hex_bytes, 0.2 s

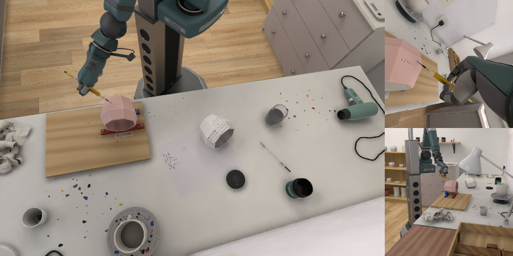R -278 692 420, -39 92 -6, -33 -20 -92, 3, tips 18 31 106, 19 55 108, 6 42 69. Base. Camera 891, 11 91 39, 99 -12 0

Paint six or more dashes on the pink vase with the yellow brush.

8B785C7447B07E476DFC2800800800800800800800800800800800800
